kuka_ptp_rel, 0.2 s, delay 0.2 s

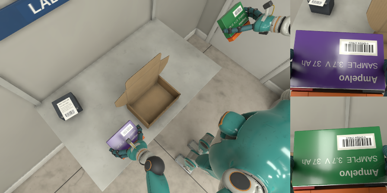R joints 99 102 -48 132 -102 75 -29, 448 -292 429, 87 1 -50, 1 -100 1, 126, tips 0 -82 141, 12 79 143, -12 80 142. L joints 72 114 -72 134 -123 41 -27, 447 396 182, 72 1 -70, 1 -100 -1, 126, tips 0 81 141, 12 -79 142, -12 -80 142. Torso joints 483. Base. Camera 319 426 996, 25 -28 -93, -70 -71 3

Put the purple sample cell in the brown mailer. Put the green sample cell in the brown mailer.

R: PTP_REL {A1 -0.01, A2 -0.16, A3 -0.06, A4 -0.09, A5 -0.10, A6 0.05, A7 0.01}
L: PTP_REL {A1 -0.01, A2 -0.11, A3 -0.03, A4 -0.14, A5 0.04, A6 -0.01, A7 -0.08}
